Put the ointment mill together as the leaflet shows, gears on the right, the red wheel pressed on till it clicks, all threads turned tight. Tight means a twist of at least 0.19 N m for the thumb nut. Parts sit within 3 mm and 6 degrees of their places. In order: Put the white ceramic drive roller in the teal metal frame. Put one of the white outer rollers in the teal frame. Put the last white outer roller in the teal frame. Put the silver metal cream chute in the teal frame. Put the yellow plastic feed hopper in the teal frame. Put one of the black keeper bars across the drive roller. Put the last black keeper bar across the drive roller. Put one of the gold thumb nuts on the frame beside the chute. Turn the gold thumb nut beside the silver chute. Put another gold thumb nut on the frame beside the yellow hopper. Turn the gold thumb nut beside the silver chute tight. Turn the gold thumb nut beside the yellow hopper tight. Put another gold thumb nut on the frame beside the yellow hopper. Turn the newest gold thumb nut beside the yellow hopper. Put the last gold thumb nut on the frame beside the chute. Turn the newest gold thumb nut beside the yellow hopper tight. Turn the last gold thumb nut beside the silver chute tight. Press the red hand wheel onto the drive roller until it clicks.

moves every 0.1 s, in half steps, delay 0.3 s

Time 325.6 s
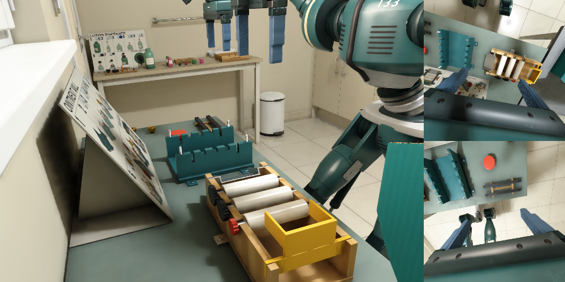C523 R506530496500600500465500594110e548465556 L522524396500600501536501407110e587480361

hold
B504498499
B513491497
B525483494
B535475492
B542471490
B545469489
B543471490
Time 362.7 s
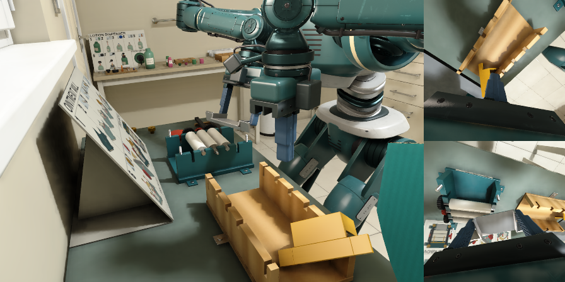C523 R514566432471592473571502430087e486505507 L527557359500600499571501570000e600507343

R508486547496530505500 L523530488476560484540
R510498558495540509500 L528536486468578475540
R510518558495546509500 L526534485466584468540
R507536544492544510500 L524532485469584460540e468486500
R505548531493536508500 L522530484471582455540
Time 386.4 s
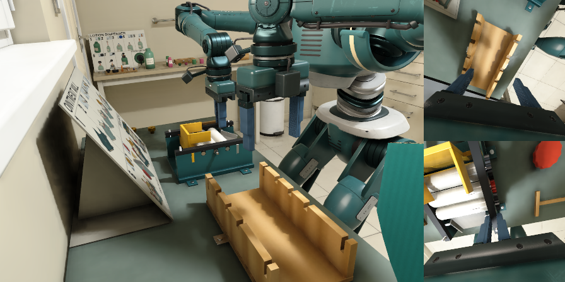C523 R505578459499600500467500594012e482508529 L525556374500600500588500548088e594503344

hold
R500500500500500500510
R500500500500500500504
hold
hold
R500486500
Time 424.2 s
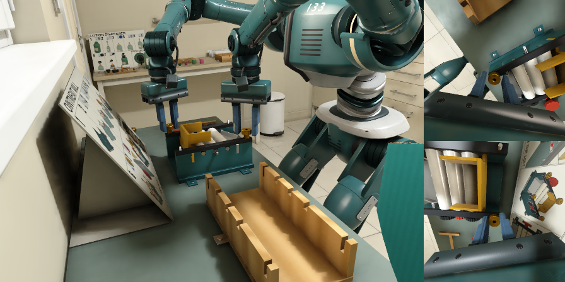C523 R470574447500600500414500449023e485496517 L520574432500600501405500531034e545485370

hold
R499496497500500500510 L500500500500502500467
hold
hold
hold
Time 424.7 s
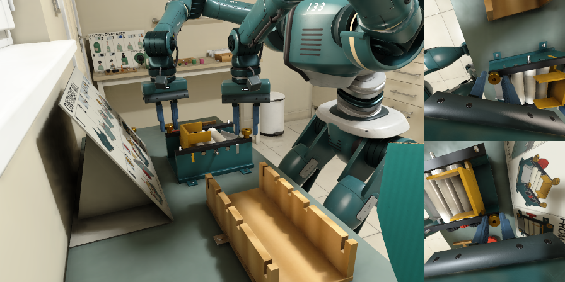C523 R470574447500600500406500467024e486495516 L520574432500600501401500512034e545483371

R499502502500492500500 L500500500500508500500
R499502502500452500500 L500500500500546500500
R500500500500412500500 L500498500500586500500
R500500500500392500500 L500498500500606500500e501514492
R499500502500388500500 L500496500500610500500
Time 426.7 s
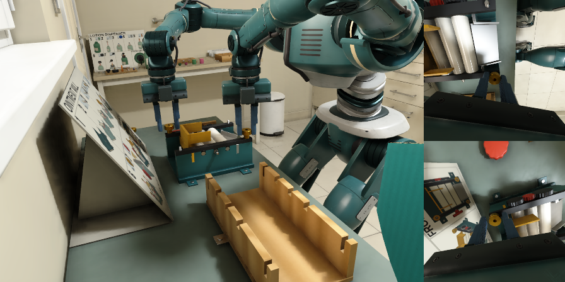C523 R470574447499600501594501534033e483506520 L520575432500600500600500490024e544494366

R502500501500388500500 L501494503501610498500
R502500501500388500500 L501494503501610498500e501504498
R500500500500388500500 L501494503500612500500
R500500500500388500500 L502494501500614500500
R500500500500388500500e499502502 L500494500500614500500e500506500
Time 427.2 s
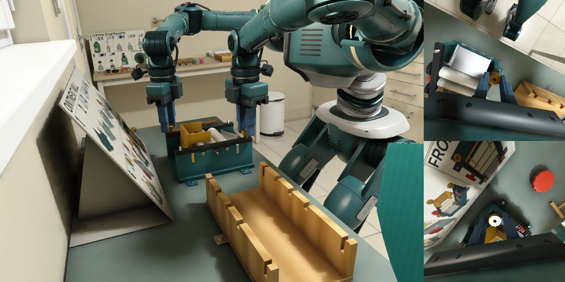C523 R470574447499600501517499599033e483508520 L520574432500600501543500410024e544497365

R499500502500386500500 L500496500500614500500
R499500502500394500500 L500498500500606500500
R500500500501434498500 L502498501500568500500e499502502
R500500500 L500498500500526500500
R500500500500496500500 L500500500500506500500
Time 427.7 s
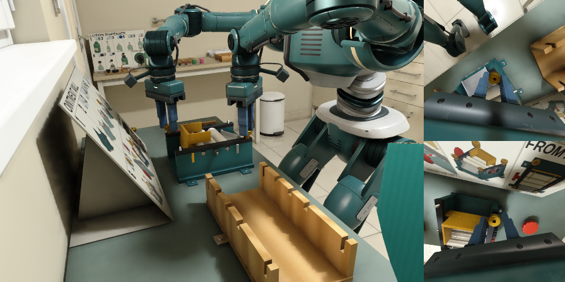C523 R470574447499600501423499564033e482510520 L520574432500600501446501416025e545498364

hold
R500500500
R500500500500502500466 L500500500500500500510
hold
hold
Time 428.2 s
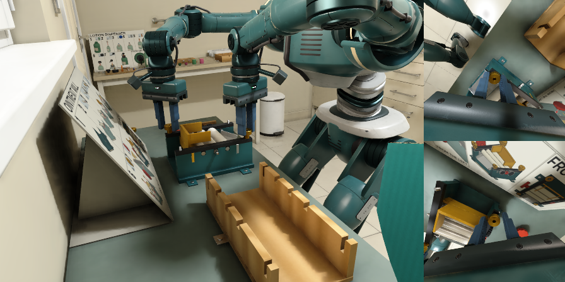C523 R470574447499600501412499548033e482510520 L520574432500600501429501429024e545499364

hold
R500500500500508500500 L500496500
R500500500500546500500 L500474500
R500500500500588500500 L501454496500494500500
R500500500500608500500 L504448482500468500500
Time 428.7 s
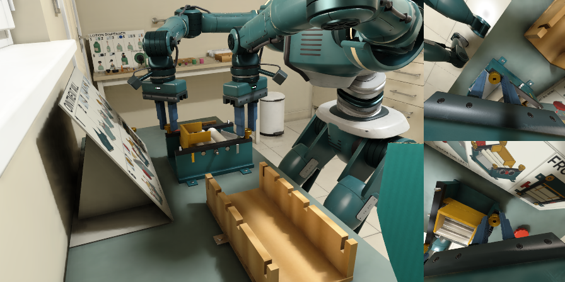C523 R470574447499600501413499549023e482510520 L520574432500600501429501429034e545499364

R500498500500612500500e501486498 L505454466500438500500e540474481
R500498500502612501500 L504468461500416500500e542474480
R500498500502612501500 L504482461500406500500e537484483
R500498500502612501500 L504490463501402498500e532492485
R501498498502612501500 L503492465501400498500e532492485
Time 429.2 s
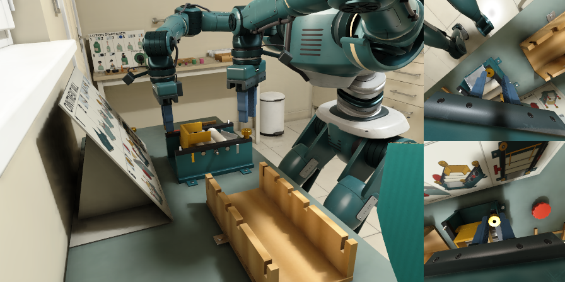C523 R470574447499600500479500598023e482509520 L520563427499600501455501411034e551494361

R501498498500614500500 L503492465498400499500e533492483
R501498498500614500500 L504494463498402499500e532494485
R501498498500612500500 L505496464500402500500e534494486
R499498497500612500500 L503496465500400500500e534496486
R499498497500612500500 L503496465500400500500e532498487
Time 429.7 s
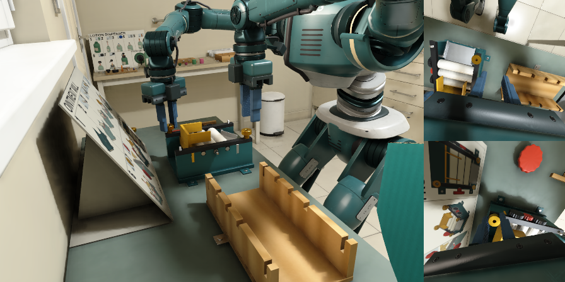C523 R470574447499600501574500567023e483507520 L521560418500600500543500410034e560490356

R499498497500612500500 L504496463500400500500e533498488
R499498497500614500500 L505496464500400500500e533498490
R499498497500614500500 L505498464498402499500e530500491
R499498497500612500500 L504498463498402499500e528502490
R499498497500612500500 L503496465500400500500e530502491
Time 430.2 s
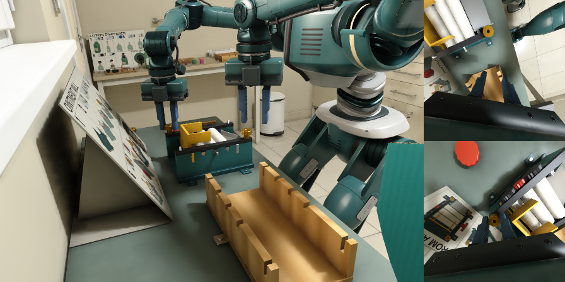C523 R470574447499600501595501470023e483504519 L522559408500600501598500481034e569489352

R497498497500614500500 L503496465500400500500e530502491
R497496497500614500500 L504498463498400499500e528504492
R497496497500612500500 L504498463497402501500e528504492
R497496497500612500500 L503498465499402502500e528514490
R497496497502612501500 L503498465500400500500e525522489
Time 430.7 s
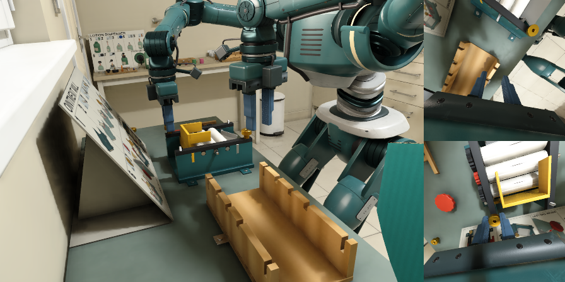C523 R470574447500600500521501402023e484501519 L523558399500600501574499567034e578490349

R497496497502612501500 L504498463500400500500e523516493
R497496497500614500500 L504498463498400499500
R499496497500606500500 L504496463498400499500
R499496497500566500500 L505498464500402500500e524524491
R499496497500524500500 L504496461499404502500
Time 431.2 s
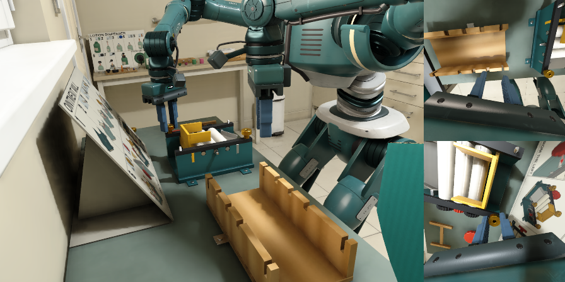C523 R470575447500600501426500433023e485497517 L524557389500600501490499600034e585494347

L506494449500410500500
L505492445500422500500
L504496463500452500500
hold
L501500498
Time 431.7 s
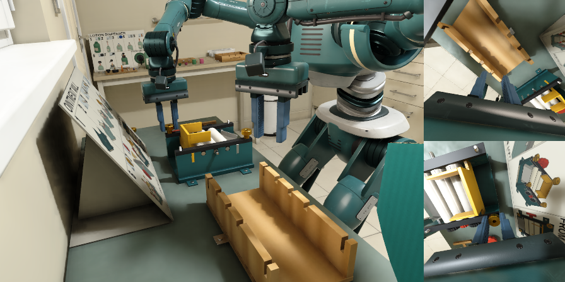C523 R470575447500600501405500467023e486495516 L525556377500600501417499556034e592499345

hold
R499496497500500500510
hold
R500498500500498500500
hold
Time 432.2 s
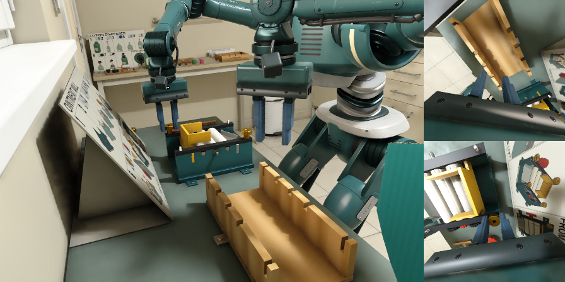C523 R470575447500600501405500467024e486495516 L525556374500600501410499544034e595500344

R500500500500492500500
R500500500500454500500
R500502500500412500500
R499502502500394500500
R499500502500390500500
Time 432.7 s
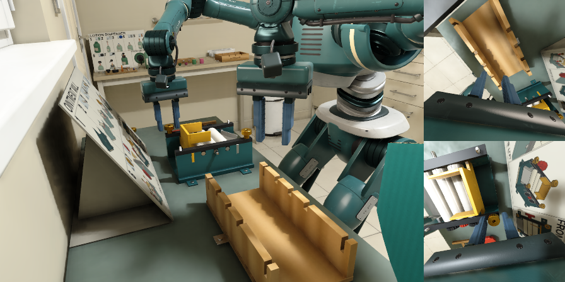C523 R470574447499600500408500461033e486495516 L525556374500600500410499544034e595500344

R500500500500388500500
R500502500500388500500
R500500500500390500500
R500500500500390500500
R500500500500390500500
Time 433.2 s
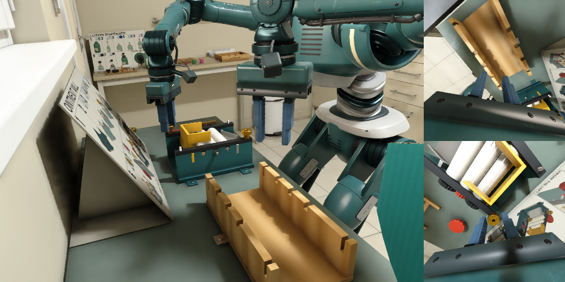C523 R470574447500600501482501402033e484499518 L525556374500600500410499544034e595500344

R500500500498390499500
R499500502498388499500
R499500502500388500500e499506502
R500500500500390500500
R501500498500390500500
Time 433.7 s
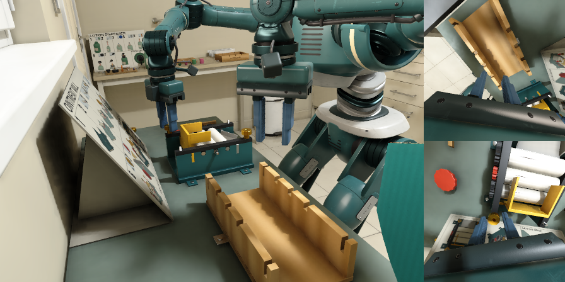C523 R470574447500600501575501434033e483503519 L525556374500600500410499544034e595500344

R500500500500390500500
R500502500500388500500
R500502500498388499500
R500500500498390499500e499500502
R501500503500390500500
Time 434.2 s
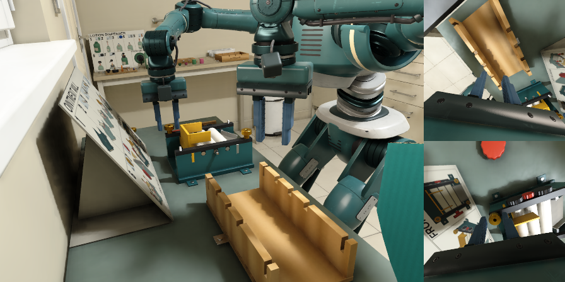C523 R470574447499600501595500530033e483506519 L525556374500600500410499544034e595500344

R502500501500388500500
R500500500500388500500
R500500500500390500500
R500500500500390500500
R500500500500396500500
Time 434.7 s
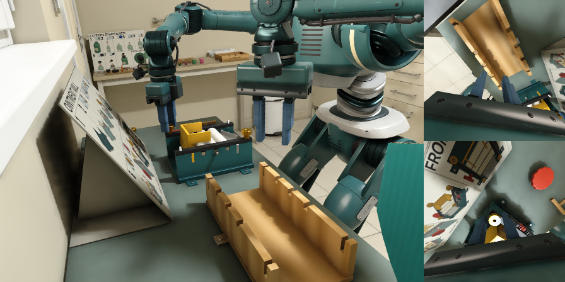C523 R470574447499600500522500598033e483508520 L525556374500600500410499544034e595500344

R500500500500434500500
hold
hold
R500500500500500500500
hold
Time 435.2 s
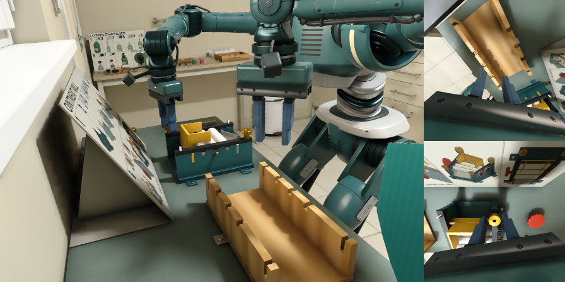C523 R470574447499600500445499584033e482510520 L525556374500600500410499544034e595500344

R500500500500500500466
hold
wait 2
R500500500500508500500
R500500500500546500500
R500498500500588500500
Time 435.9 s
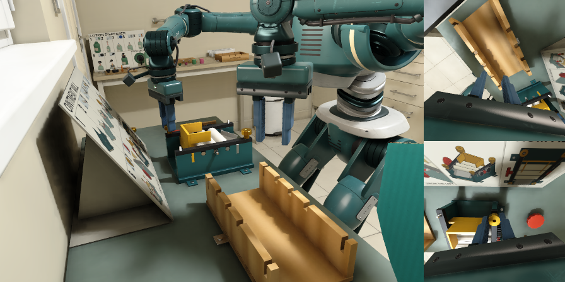C523 R470574447499600501445499584023e482510520 L525556374500600500410499544034e595500344

R500498500500606500500e501488496
R500496500500610500500
R500494500500612500500
R501494498500612500500
R499494497500610500500
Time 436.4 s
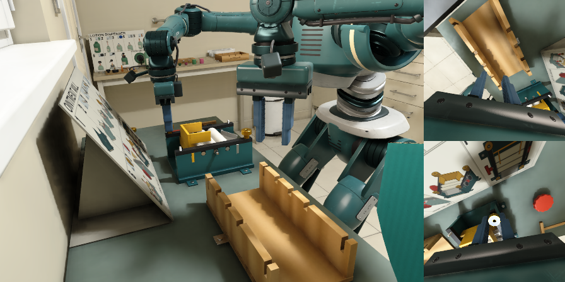C523 R470574447499600501495499600023e482509520 L525556374500600500410499544034e595500344

R499494497500610500500
R499494497500612500500e502486494
R499494497500612500500
R499494497500612500500
R499492497500610500500
